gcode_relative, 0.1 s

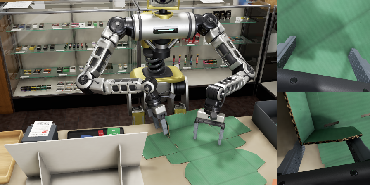R 370 -67 31, 19 24 -95, 94 23 25, 72. L 455 118 17, 20 -12 -97, -52 -85 0, 94. Base. Camera 1477 -344 818, -87 14 -47, 15 99 0

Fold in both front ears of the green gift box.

T1 G91 G1 X-4.4 Y14.8 Z2.1 A-3.3 B2.1 C-0.5 S72.0
T2 G91 G1 X0.0 Y0.0 Z0.0 A0.0 B0.0 C0.0 S94.0
